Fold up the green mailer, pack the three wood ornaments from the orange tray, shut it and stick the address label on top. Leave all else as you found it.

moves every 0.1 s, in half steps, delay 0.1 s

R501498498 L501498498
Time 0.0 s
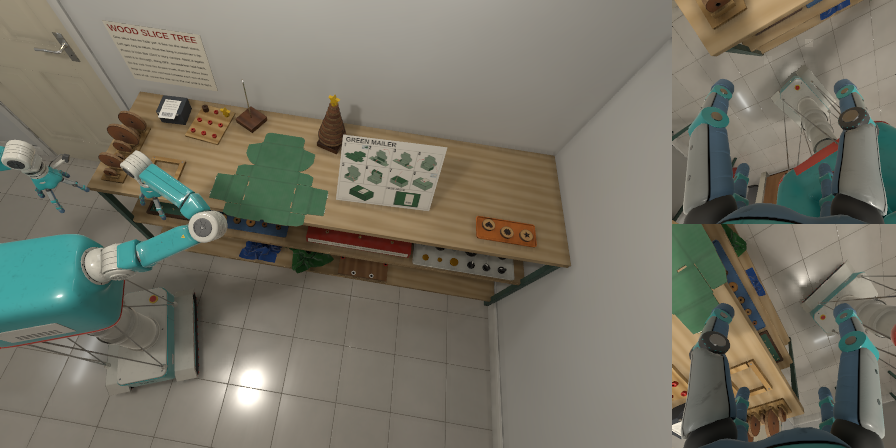C563 R358789413500600499402500479126t500427623i572500623m500572623r428500623e414754372 L273781415500600500598500521126t500573623i573500623m500427623r427500623e204738397

B499500497
B496500490
B491500478
B487500467
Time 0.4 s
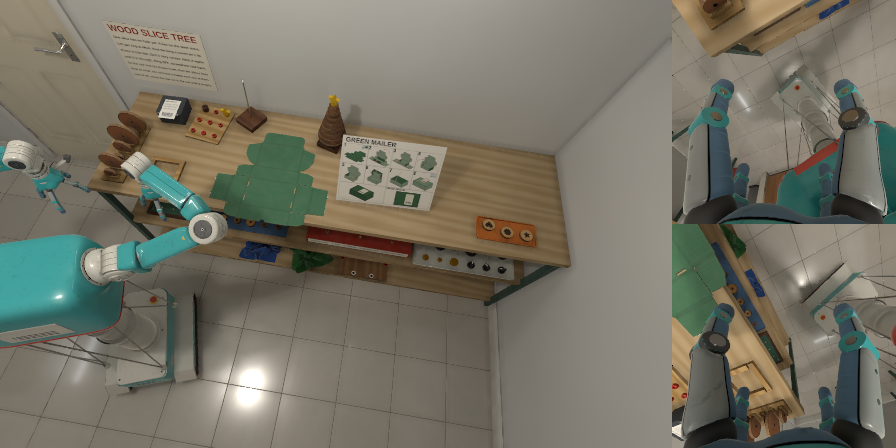C563 R360789409500600499402500482126t500427623i572500623m500572623r428500623e415754366 L276781414500600500598500518126t500573623i573500623m500427623r427500623e206738397

B483499458
R501498498 B479498448
R501498498 L502498501 B476498437
B473497425
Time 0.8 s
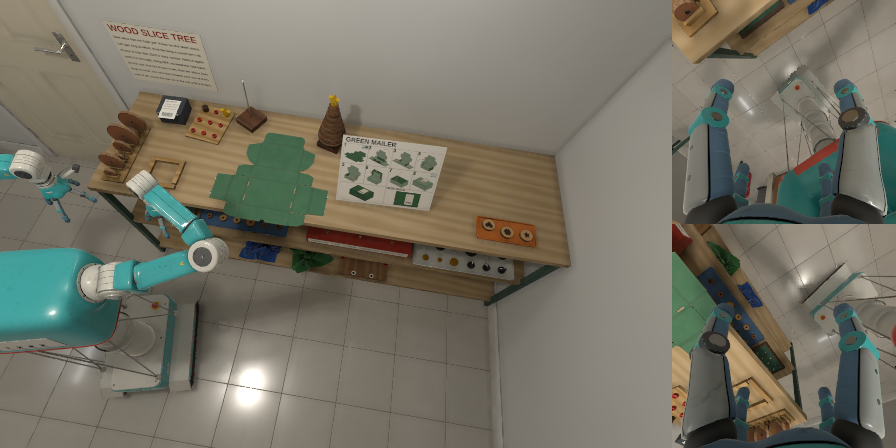C563 R369789389500600499400500493126t500427623i572500623m500572623r428500623e419755340 L286781404500600500600500507126t500573623i573500623m500427623r427500623e215738395

B471496415
R501496498 B469496403
B467496393
B466494392
